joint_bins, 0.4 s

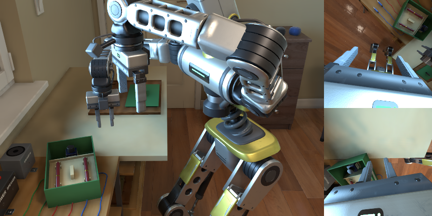R joints 82 55 -82 122 -94 93 -10, 370 -202 119, 0 -1 -100, -97 25 -1, 34. L joints 137 34 -105 96 -50 98 -119, 382 132 368, 0 0 -100, 0 -100 0, 110. Torso joints 342. Base. Camera 612 793 698, -38 -80 -46, -90 43 -2

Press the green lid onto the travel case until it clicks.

119 205 134 172 131 120 105 78 128 128 128 128 128 128 128 255 128 128 128 128
